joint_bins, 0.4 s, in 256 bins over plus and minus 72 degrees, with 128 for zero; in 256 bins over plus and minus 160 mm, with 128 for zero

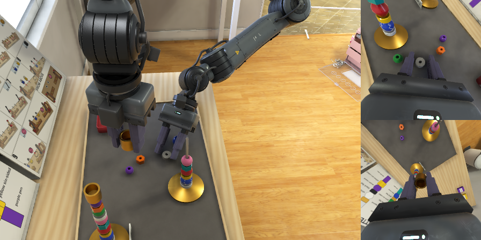R joints 127 19 -141 86 -54 37 -165, 572 -212 285, 0 0 -100, 67 74 0, 29. L joints 42 28 -92 103 0 -38 -123, 427 -87 28, 50 -60 -62, -77 -64 1, 36. Torso joints 529. Base. Camera 973 -292 738, -64 29 -71, 41 91 0

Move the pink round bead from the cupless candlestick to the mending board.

128 128 128 128 128 128 128 0 131 130 132 136 119 123 134 97 128 128 128 128
